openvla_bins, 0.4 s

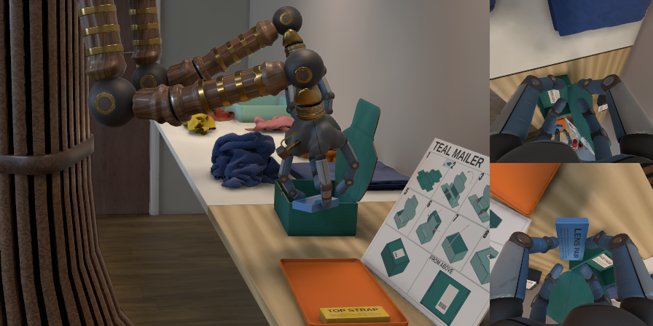R 169 61 1658, 17 89 42, -9 -41 91, 65, tips 0 -46 178, 46 2 178, 0 39 177, -39 0 177. L 191 -118 2075, 26 96 -3, 66 -15 73, 40, tips 0 30 179, 30 0 178, 0 -30 178, -29 0 179. Base. Camera 1323, 3 -98 -20

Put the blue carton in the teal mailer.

127 106 188 130 74 116 66 128 128 128 128 128 128 128 128 128 128 128 128 128 128 128 128 128 128 52 128 128 128 128 128 128 128 128 128 128 128 128 128 128 128
